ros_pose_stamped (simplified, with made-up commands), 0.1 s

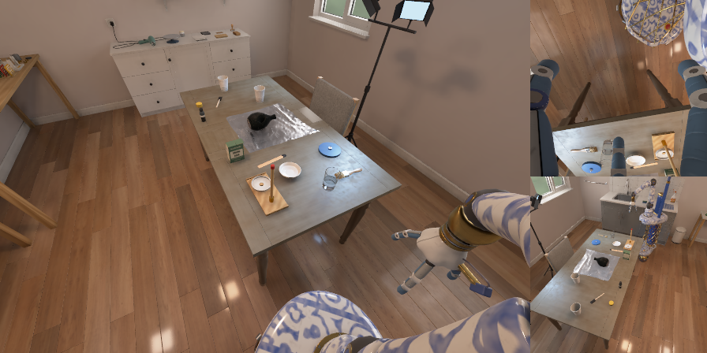R 323 -139 292, 0 0 -100, 0 100 0, 142, tips 0 -82 147, 71 41 147, -71 41 147. Base. Head 17 47. Camera 16 173 845, 65 20 -73, 29 -96 0
pose: {position: {x: 0.3227, y: -0.1388, z: 0.2925}, orientation: {x: 0.000, y: -1.000, z: 0.000, w: 0.000}}
gripper: {position: 0.1421}
thumb: {thumb_x: 0.0000, thumb_y: -0.0818, thumb_z: 0.1467}
index: {index_x: 0.0707, index_y: 0.0408, index_z: 0.1467}
middle: {middle_x: -0.0707, middle_y: 0.0408, middle_z: 0.1467}
base: {forward: 0.0000, left: 0.0000, turn_left: 0.000}
head: {pan: 0.296, tilt: 0.821}

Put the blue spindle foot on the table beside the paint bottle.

pose: {position: {x: 0.3225, y: -0.1382, z: 0.2926}, orientation: {x: 0.000, y: -1.000, z: 0.000, w: 0.000}}
base: {forward: 0.0022, left: -0.0015, turn_left: 0.002}
